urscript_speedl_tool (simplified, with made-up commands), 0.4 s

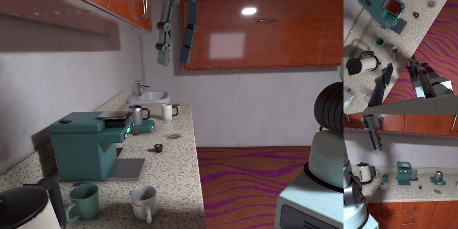R 7 9 514, -16 97 19, 72 -2 69, 56. Camera 449, -1 28 96, 100 4 0

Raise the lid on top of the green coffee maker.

speedl(in_tool([0.160, 0.071, 0.144, 0.05, 0.66, -0.15]), a=5)
rq_move(229)
